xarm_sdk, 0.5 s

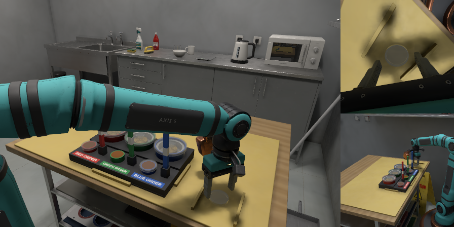R 401 -345 47, 0 0 -100, -70 72 0, 74. Camera -148 -383 527, 86 31 -41, 35 -94 2
arm.set_servo_cartesian([401.4, -345.4, 47.0, 179.8, 0.1, -135.7])
arm.set_gripper_position(575)

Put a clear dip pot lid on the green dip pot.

arm.set_servo_cartesian([401.8, -345.7, 23.7, 179.8, 0.1, -135.7])
